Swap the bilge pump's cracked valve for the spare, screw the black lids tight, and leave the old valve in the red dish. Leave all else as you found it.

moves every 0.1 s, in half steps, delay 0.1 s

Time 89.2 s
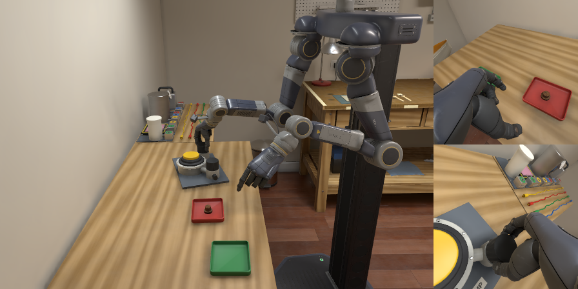C523 R482650616499600500464500593043t515517624i524575626m506574625r490542556l478541552e564617619 L522634500463588528561500579048t516496624i516411626m506457574r490460565l479461559e632617511

R501498496501562498500
R501498496501530498500t503523495i498486497r500501499l500500499
hold
hold
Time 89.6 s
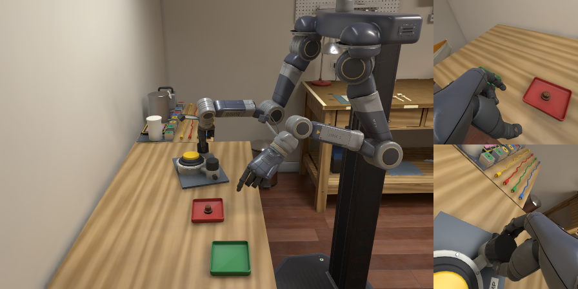C523 R482650616500600500492500600043t515517624i524575625m506574625r490543556l478541551e557613615 L522634500463588528561500579048t516496624i516411626m506457574r490460565l479461559e632617511

Rt502520496i499488498m500489497
Rt501508499i499495499m500496499
R501498496500496500500t500499500i500501500m500501500
R501498496500492500500t500498500i500502500m500502500
R501498496500474500500t500497500i500502500m500502500
R501500498500450500500t500496500i500503500m500503500
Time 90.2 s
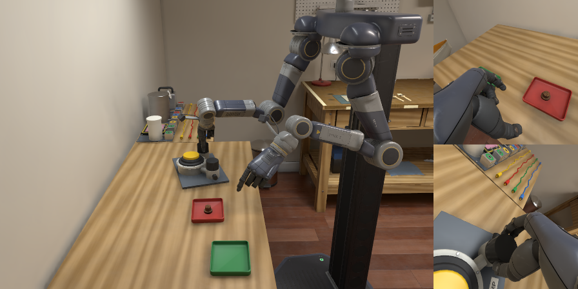C523 R482650615500600500487500599048t515515624i524578626m506577626r490543556l478541551e559614616 L522634500463588528561500579048t516496624i516411626m506457574r490460565l479461559e632617511

R502500501498422499500t500496500i500505500m500506500r500498504l501498502
R502500501499400498500r500499504l501498505
R504498501500390500500i500502500r500497504
R504498501499390502500r500499505
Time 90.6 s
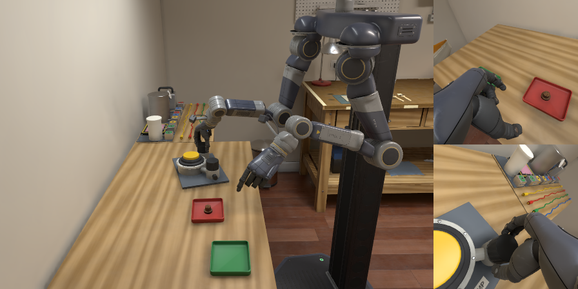C523 R482651615501600500431501572057t515511624i524583626m506583626r490541559l478539554e574620624 L522634500463588529561500579048t516496624i516411626m506457574r490460565l479461559e632617511

R502498501499396502500m500499500r500499504l500500502
R502500501499402502500r500501503
R500500500499402502500r500500502l500500502e508502523
R499498502500400500500r500500502e483496539
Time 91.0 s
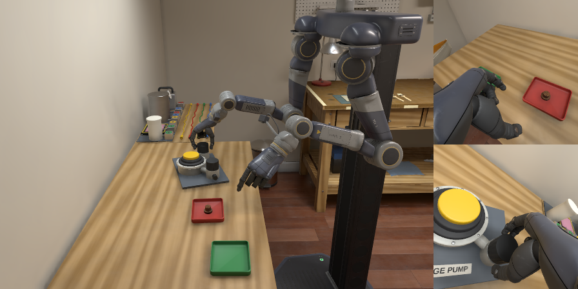C523 R482650615501600500400501503057t515511624i524583626m506583626r490540564l478539557e581622628 L522634500463588529561500579048t516496624i516411626m506457574r490460565l479461559e631617511

R501500504500396500500r500500502l501500502
R503502503500392500500
R502500501498390499500
R502498501498388499500l500500501
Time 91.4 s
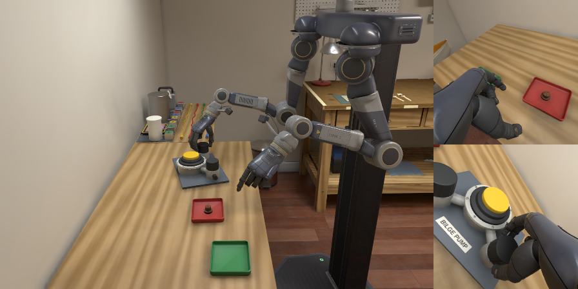C523 R482651615500600501427500431057t515511624i524583626m506582626r490540566l479539559e570619636 L522634500463588528561500579048t516496624i516411626m506457574r490460565l479461559e632617511

R502498501500388500500
R504498501500388500500
R504498501501388498500
R502498501501388498500
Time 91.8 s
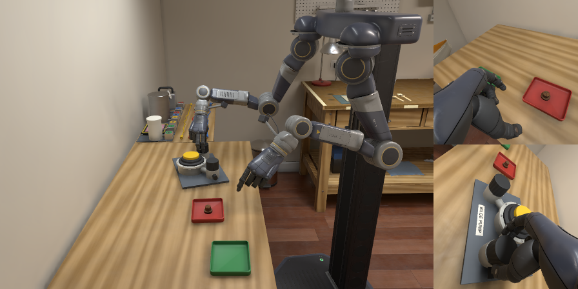C523 R482651615500600500503500400057t515511624i524583626m506582626r490540566l478539560e550607644 L522634500463588528561500579048t516496624i516411626m506457574r490460565l479461559e632617511

R502498501498400499500
R502498499498420499500
R502498499500448500500
R504496501500476500500
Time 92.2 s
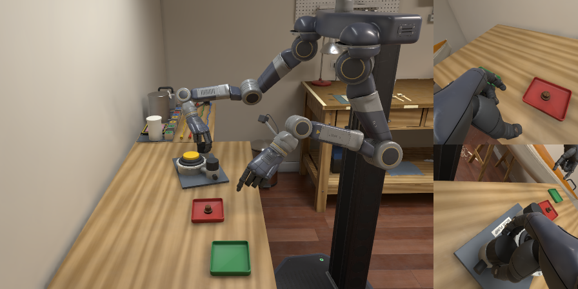C523 R482651615501600500566500424057t515511624i524583626m506582626r490540566l478539560e535594641 L522634500463588528561500579048t516496624i516411626m506457574r490460565l479461559e632617511

R504498501
hold
hold
Rt500505500i500495500m500495500
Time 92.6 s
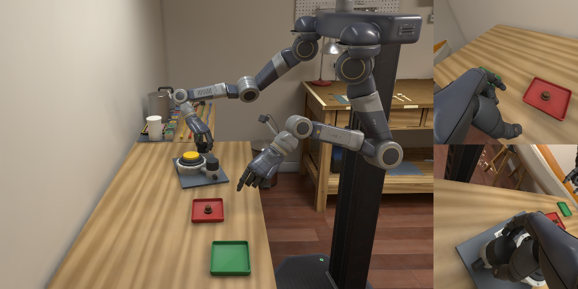C523 R482650615501600500570499429057t515511624i524583626m506582626r490540566l478539560e534594641 L522634500463588528561500579048t516496624i516411626m506457574r490460565l479461559e632617511

R502500501499502502500
R502500501499504502500t500505500i500495500m500495500
R504498501500504500500t500499500i500495500m500495500
R504498499500504500500t500499500i500494500m500495500
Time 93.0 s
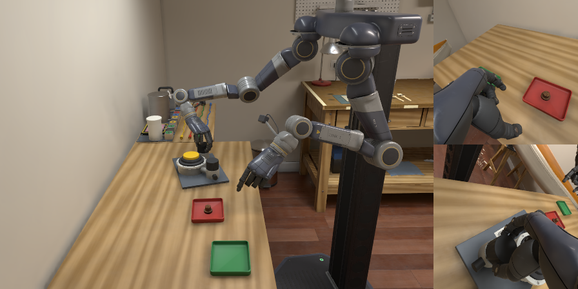C523 R482650615500600500569500427048t515514624i524578626m506577626r490540566l478539560e535594641 L522634500463588528561500579048t516496624i516411626m506457574r490460565l479461559e632617511

R502498499500508500500i500494500m500495500
R502498501500526500500t501507499i500498499m500498499e517514515
R501500502500550500500t502520497i499493498m500493497r500500497l501500498
R501500502500578500500t503531494i498487497m500488496
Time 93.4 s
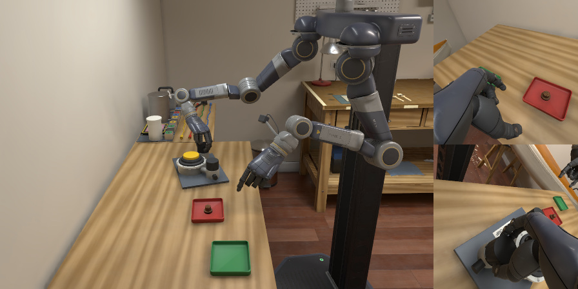C523 R482650615500600500557500418045t514514624i524575625m506574625r490540566l478539560e539598644 L522634500463588529561500579048t516496624i516411626m506457574r490460565l479461559e632617511

R502498501500598500500t503532492i498484496m500486495r500500497l501500497
R504498499500606500500t504532492i498483496m500484495r500500497
R504498499500606500500i498482496r500500497l501500498
R504498499500604500500r500500497l500500498
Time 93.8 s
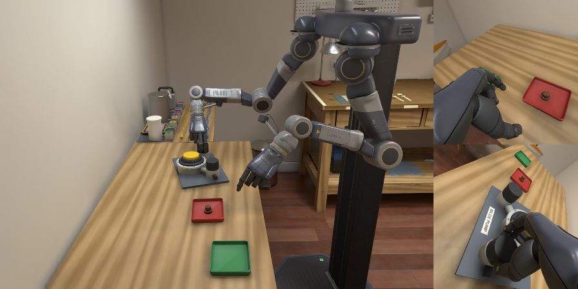C523 R482651615500600500498500400043t513516624i524574625m506574625r490540563l479539557e554610644 L522634500463588528561500579048t516496624i516411626m506457574r490460565l479461559e632617511

R504498499500604500500r500500497l500500498
R504500499501604498500
R504500499501604498500t506532492r500501497l500501498
R507500498500602500500
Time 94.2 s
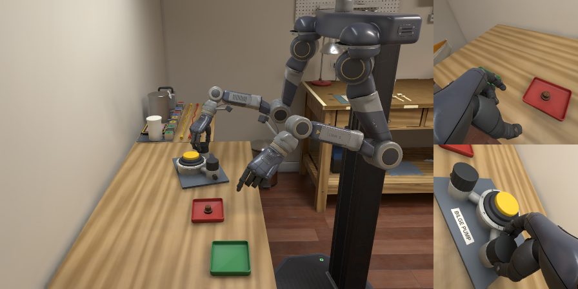C523 R482651615501600500421500439042t513517624i525574625m506574625r490540559l479539554e576621634 L522634500463588528561500579048t516496624i516411626m506457574r490460565l479461559e632617511

R505498497502598501500
R505500497502598499500t506531492r500501499l500501498e519504468
R505500495501598498500
R505500495501600498500
